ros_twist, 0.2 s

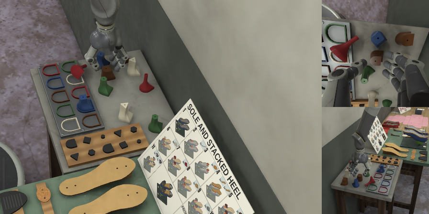R 640 63 71, 5 1 -100, 98 21 5, 45, tips 0 -35 176, 30 33 178, 0 33 178, -30 33 178. Base. Camera 401 -1342 1437, 22 64 -74, 97 -20 12

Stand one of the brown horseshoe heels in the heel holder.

twist: {linear: {x: -0.002, y: -0.004, z: -0.066}, angular: {x: 0.00, y: 0.00, z: 0.02}}
gripper: {position: 0.045}
thumb: {thumb_x: 0.000, thumb_y: 0.000, thumb_z: 0.000}
index: {index_x: 0.000, index_y: 0.000, index_z: 0.000}
middle: {middle_x: 0.000, middle_y: 0.000, middle_z: 0.000}
ring: {ring_x: 0.000, ring_y: 0.000, ring_z: 0.000}
cmd_vel: {linear: {x: 0.000, y: 0.000}, angular: {z: 0.00}}
